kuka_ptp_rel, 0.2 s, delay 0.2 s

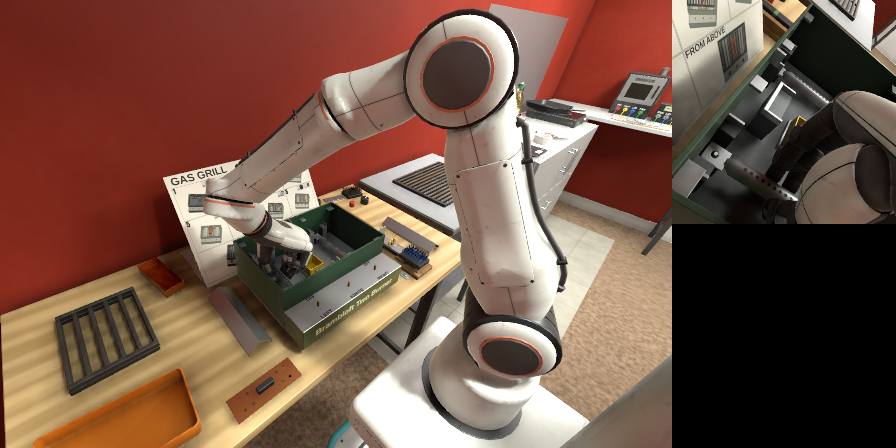R joints -25 20 112 -54 77 111, 528 93 847, 0 8 -100, 1 -100 -8, 13, tips 21 49 176, 33 83 178, 9 83 178, -14 61 79, -31 59 72. Torso joints 459. Base. Camera 37 399 1401, 58 -58 -57, -67 -74 7

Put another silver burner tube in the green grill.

PTP_REL {A1 -0.01, A2 0.28, A3 0.06, A4 0.04, A5 -0.35, A6 0.32}
GRIP(0.1)
